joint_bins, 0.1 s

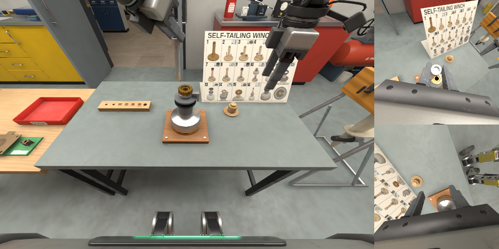R joints 136 42 -129 96 -58 83 146, 448 -233 282, 0 0 -100, -97 25 0, 62. L joints 120 38 -97 105 -89 53 34, 512 31 369, 56 -48 -67, -65 -76 0, 26. Torso joints 381. Base. Head 0 50. Camera 117 0 469, 64 0 -77, 0 -100 0

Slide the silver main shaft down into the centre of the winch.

128 128 128 128 128 128 128 143 130 126 124 131 125 125 135 0 128 128 128 128 128 128
